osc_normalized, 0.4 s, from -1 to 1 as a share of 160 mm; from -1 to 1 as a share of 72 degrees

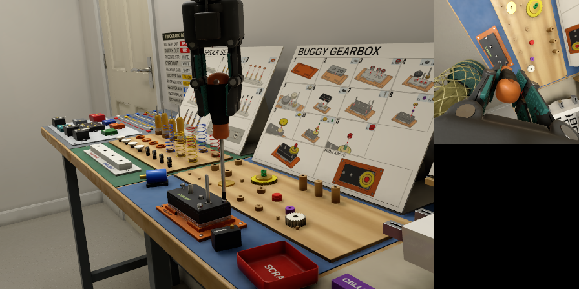R 716 -123 196, 1 1 -100, 46 -89 0, 30. Camera 213 -556 291, 73 64 -24, 65 -76 -6

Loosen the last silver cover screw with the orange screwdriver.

[0.002, -0.003, 0.047, -0.002, 0.004, -0.295, 0.62]
